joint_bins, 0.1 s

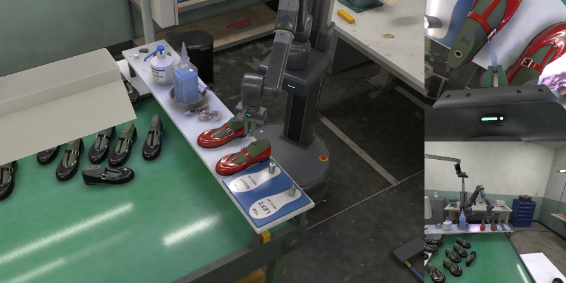R joints -17 49 76 0 56 5, 609 99 74, -2 0 -100, 20 -98 0, 9. Torso joints 497. Base. Camera 1738 715 1243, -59 -42 -69, -57 82 -1

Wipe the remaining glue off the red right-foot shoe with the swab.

129 114 139 127 129 124 0 128 128 128 128
